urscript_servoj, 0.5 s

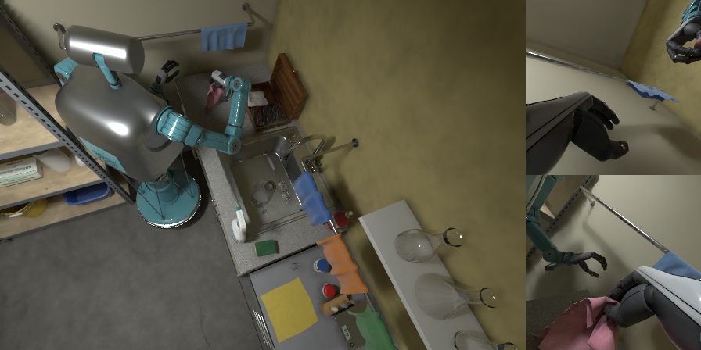R joints 32 29 -9 107 86 -83 -40, 451 -144 202, 11 41 -91, 24 88 42, 0, tips 15 43 122, 21 55 124, 4 54 123. L joints -4 10 -26 99 23 39 -20, 467 100 160, 97 -24 -3, -3 0 -100, 33, tips 15 -23 124, 21 -71 125, 4 -71 125. Torso joints 411. Base. Camera -370 -675 1278, 42 6 -91, 45 -88 15
servoj([0.5649, 0.5127, -0.1657, 1.8664, 1.4941, -1.4513, -0.7020]) # right
rq_move(255) # right
set_thumb([0.015, 0.043, 0.122]) # right
set_index([0.021, 0.055, 0.124]) # right
set_middle([0.004, 0.054, 0.123]) # right
servoj([-0.0673, 0.1806, -0.4461, 1.7267, 0.4039, 0.6853, -0.3504]) # left
rq_move(167) # left
set_thumb([0.015, -0.023, 0.124]) # left
set_index([0.021, -0.071, 0.125]) # left
set_middle([0.004, -0.071, 0.125]) # left
set_torso([0.411])
set_base([0.000, 0.000, 0.0000])

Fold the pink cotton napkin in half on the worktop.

servoj([0.5636, 0.5086, -0.1573, 1.8653, 1.5036, -1.4449, -0.7082]) # right
set_thumb([0.017, 0.055, 0.117]) # right
set_index([0.020, 0.046, 0.121]) # right
set_middle([0.004, 0.052, 0.122]) # right
rq_move(168) # left
set_index([0.021, -0.070, 0.125]) # left
